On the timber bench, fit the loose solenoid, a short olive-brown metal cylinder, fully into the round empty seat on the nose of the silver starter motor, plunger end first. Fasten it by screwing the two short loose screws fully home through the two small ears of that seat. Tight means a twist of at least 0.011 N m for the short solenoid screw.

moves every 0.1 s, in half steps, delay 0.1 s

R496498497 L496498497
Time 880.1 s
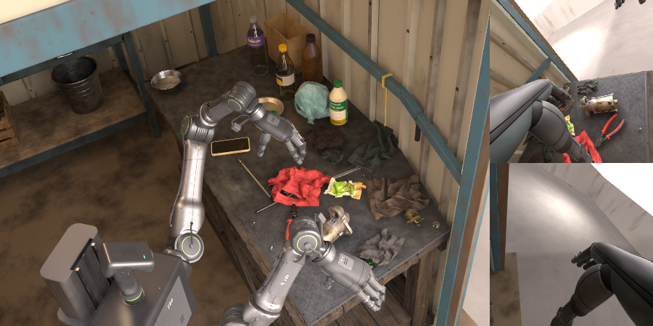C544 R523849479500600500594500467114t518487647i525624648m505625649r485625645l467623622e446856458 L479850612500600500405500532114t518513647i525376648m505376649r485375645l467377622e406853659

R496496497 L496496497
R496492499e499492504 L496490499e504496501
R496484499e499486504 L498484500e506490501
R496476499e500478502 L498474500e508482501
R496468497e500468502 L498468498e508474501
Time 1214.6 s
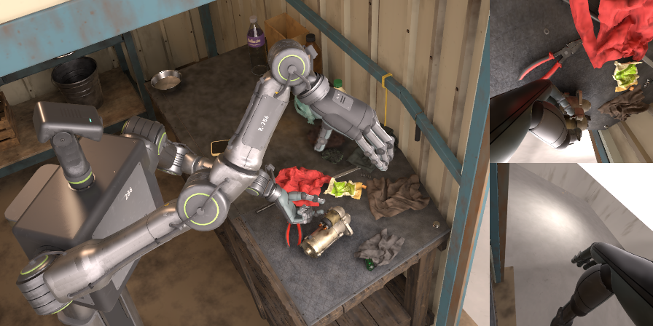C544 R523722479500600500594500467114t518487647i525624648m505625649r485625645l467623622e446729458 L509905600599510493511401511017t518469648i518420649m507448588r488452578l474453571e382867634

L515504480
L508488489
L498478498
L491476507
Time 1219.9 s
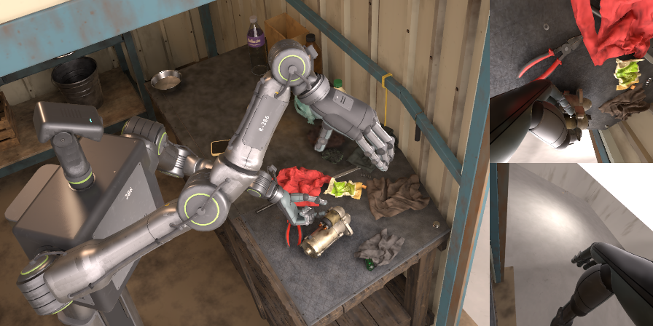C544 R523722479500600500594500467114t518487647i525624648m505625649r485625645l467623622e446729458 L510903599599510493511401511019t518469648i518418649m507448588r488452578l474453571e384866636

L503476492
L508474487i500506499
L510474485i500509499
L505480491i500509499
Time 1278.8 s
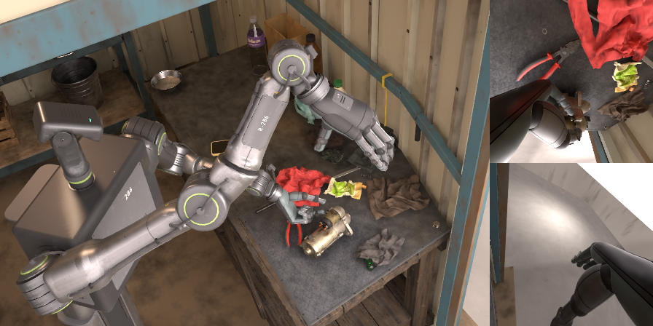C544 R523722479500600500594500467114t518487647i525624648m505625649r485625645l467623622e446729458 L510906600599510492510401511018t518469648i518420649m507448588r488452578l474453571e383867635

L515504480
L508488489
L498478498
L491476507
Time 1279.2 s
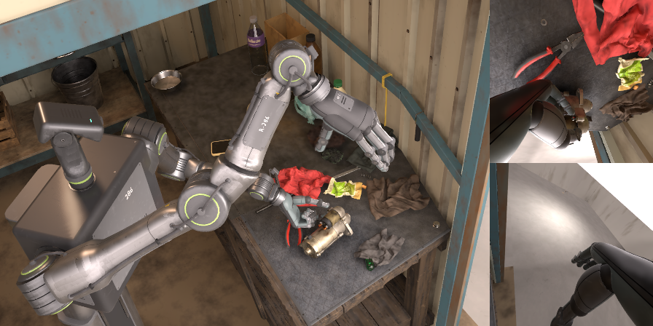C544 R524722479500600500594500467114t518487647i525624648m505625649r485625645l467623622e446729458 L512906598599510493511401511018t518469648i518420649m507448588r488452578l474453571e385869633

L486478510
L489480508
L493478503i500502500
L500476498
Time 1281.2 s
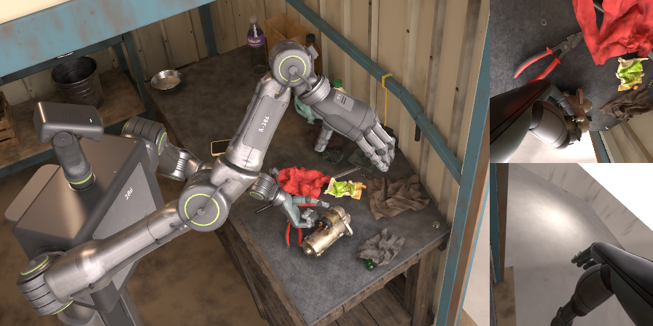C544 R524722479500600500594500467114t518487647i525624648m505625649r485625645l467623622e446729458 L512906598599510493511401511018t518469648i518419649m507448588r488452578l474453571e385868633

L486478510
L489480508
L493478503
L501476496
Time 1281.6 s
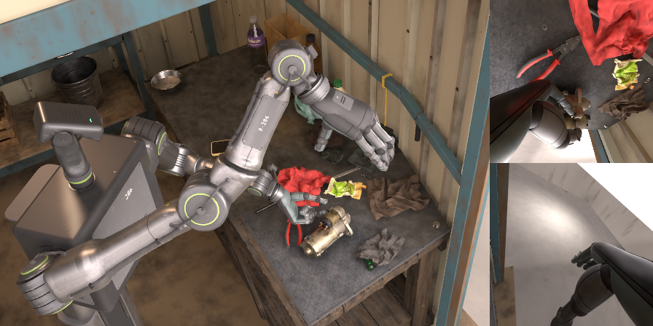C544 R523722479500600500594500467114t518487647i525624648m505625649r485625645l467623622e446729458 L511903600599510493511401511019t518469648i518417649m507448588r488452578l474453571e384866636

L505474491i500503500
L510474487
L512478486i500507499
L507484493i500504499
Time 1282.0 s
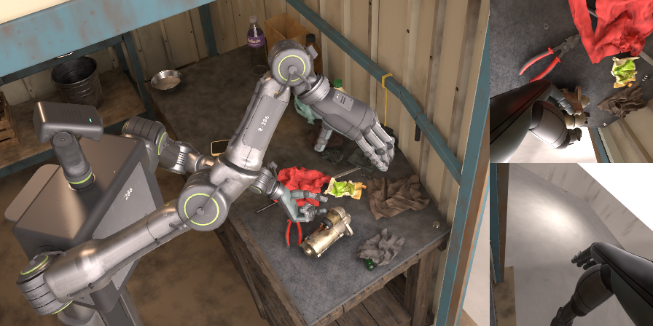C544 R523722479500600500594500467114t518487647i525624648m505625649r485625645l467623622e446729458 L512899599599510492511401511018t518469648i518420649m507448588r488452578l474453571e386866637

L495490503i499500500
L484504514i500499500
L477516519
L479530517
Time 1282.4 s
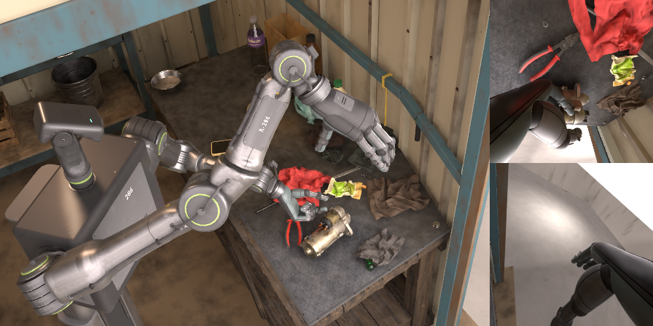C544 R524722479500600500594500467114t518487647i525624648m505625649r485625645l467623622e446729458 L511900600599510493511401511017t518469648i518420649m507448588r488452578l474453571e385865638

L487538508
L499538496
L510534487
L515518480
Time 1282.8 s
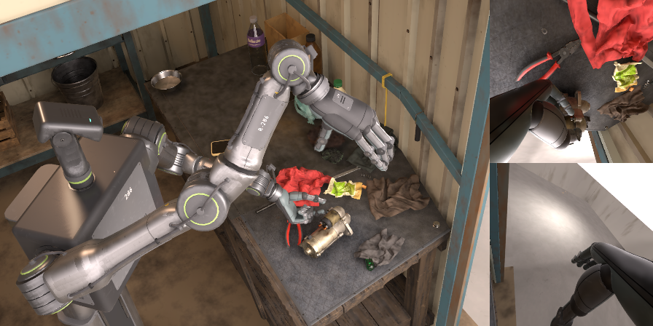C544 R523722479500600500594500467114t518487647i525624648m505625649r485625645l467623622e446729458 L510906600599510492510401511017t518469648i518420649m507448588r488452578l474453571e383867635

L515504482
L506488487
L498478498
L491476507
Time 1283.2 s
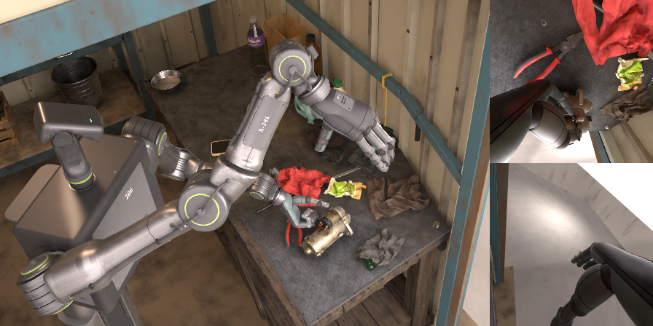C544 R524722479500600500594500467114t518487647i525624648m505625649r485625645l467623622e446729458 L512906598599510493511401511017t518469648i518420649m507448588r488452578l474453571e385869633

L488478510
L491480509
L493478503
L500476498i499501500
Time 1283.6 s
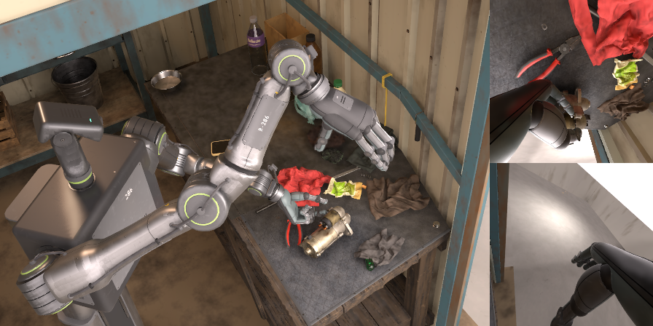C544 R523722479500600500594500467114t518487647i525624648m505625649r485625645l467623622e446729458 L511903600599510493511401511019t518469648i518417650m507448588r488452578l474453571e384866636

L505474491
L510474485i499505499
L510476485i500506499
L503484494i500502499
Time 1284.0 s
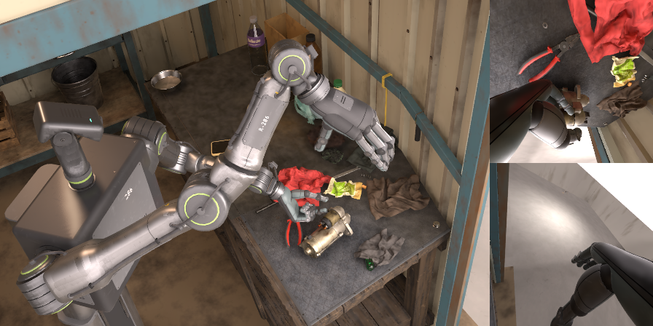C544 R523722479500600500594500467114t518487647i525624648m505625649r485625645l467623622e446729458 L512899599599510492511401511017t518469648i518420649m507448588r488452578l474453571e387866637

L493490503
L484504514i500499500
L479518519
L481532515
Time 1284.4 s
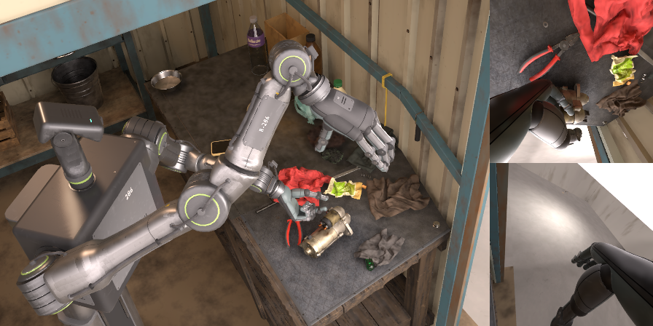C544 R524722479500600500594500467114t518487647i525624648m505625649r485625645l467623622e446729458 L511899600599510493511401511018t518469648i518420649m507448588r488452578l474453571e385864638

L486538510
L491528503
hold
hold
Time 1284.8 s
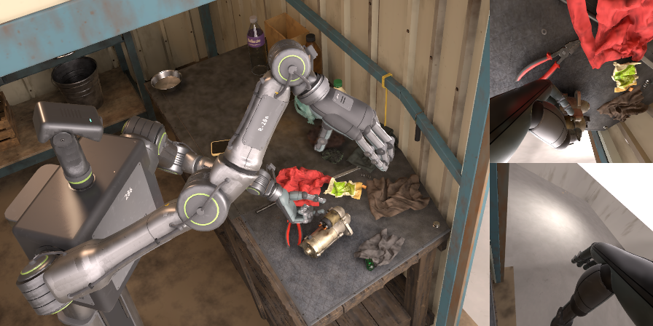C544 R524722479500600500594500467114t518487647i525624648m505625649r485625645l467623622e446729458 L509905601599510493511401511018t518469648i518420649m507448588r488452578l474453571e382866637

hold
hold
L505508493
L510516485
L515512480
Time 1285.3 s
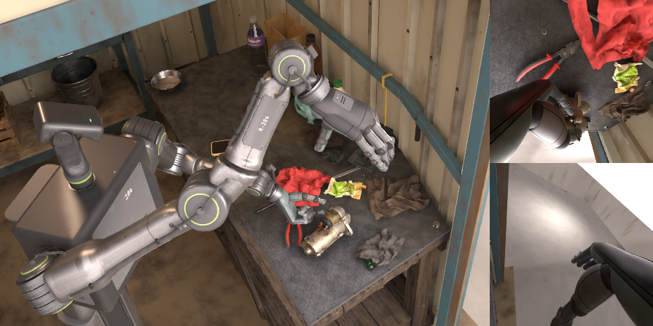C544 R523722479500600500594500467114t518487647i525624648m505625649r485625645l467623622e446729458 L510906601599510492511401511018t518469648i518420649m507448588r488452578l474453571e383867635

L515502480
L508488487
L501478496
L491476507
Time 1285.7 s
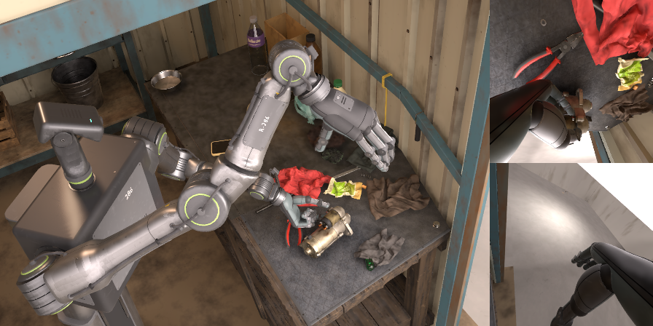C544 R524722479500600500594500467114t518487647i525624648m505625649r485625645l467623622e446729458 L512906598599510493511401511018t518469648i518420649m507448588r488452578l474453571e385869633

L486478510
L489480508
L493478503i500502500
L500476498
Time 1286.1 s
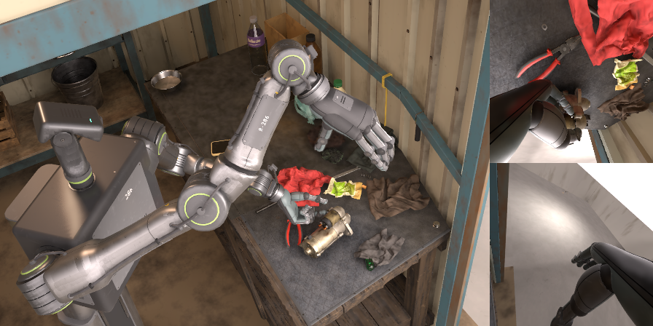C544 R523722479500600500594500467114t518487647i525624648m505625649r485625645l467623622e446729458 L511903600599510493511401511019t518469648i518417649m507448588r488452578l474453571e384866636

L505474493i500503500
L510474487i500506499
L512476486i501508499
L507480493i501508499
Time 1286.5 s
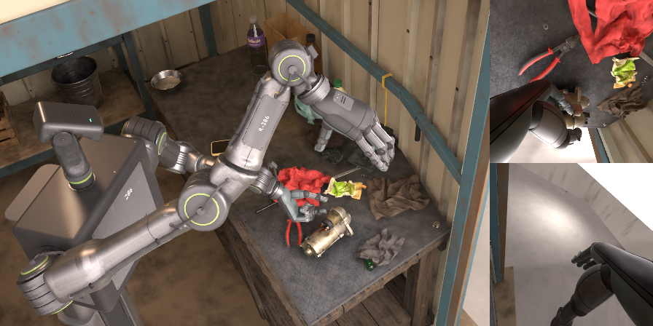C544 R523722479500600500594500467114t518487647i525624648m505625649r485625645l467623622e446729458 L512899599599510492511401511018t518469648i518420649m507448588r488452578l474453571e386865637

L495490503i500501500
L484504514i499498500
L479518519
L481532515
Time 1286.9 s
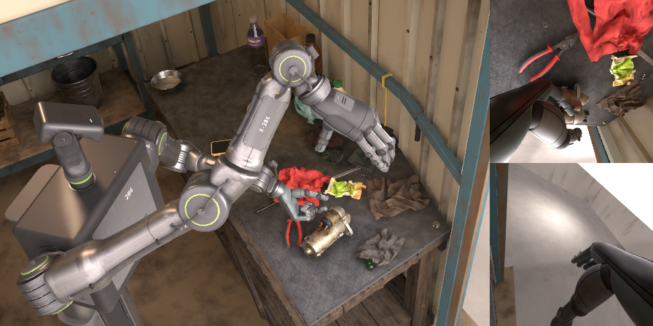C544 R524722479500600500594500467114t518487647i525624648m505625649r485625645l467623622e446729458 L511899600599510493511401511017t518469648i518420649m507448588r488452578l474453571e385864638

L487538508
L499538496
L508534487
L515518480
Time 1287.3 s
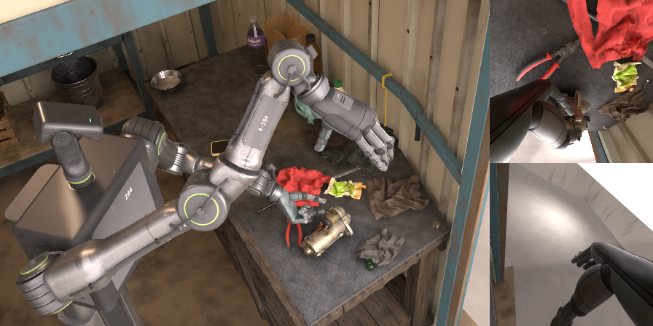C544 R523722479500600500594500467114t518487647i525624648m505625649r485625645l467623622e446729458 L510906601599510492510401511018t518469648i518420649m507448588r488452578l474453571e383867635

L515504480
L506488487
L498478498
L491476507
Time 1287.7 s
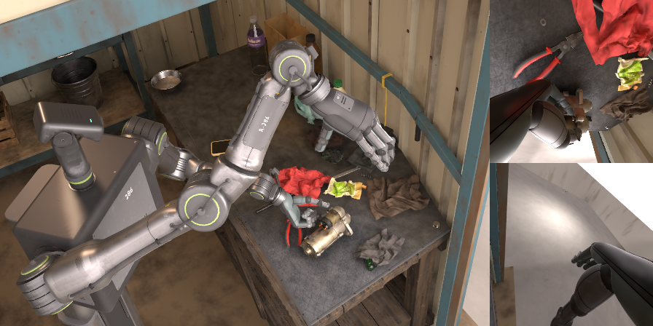C544 R524722479500600500594500467114t518487647i525624648m505625649r485625645l467623622e446729458 L512906598599510493511401511018t518469648i518420649m507448588r488452578l474453571e385869633

L486478510
L489480508
L493478503i500502500
L500476498
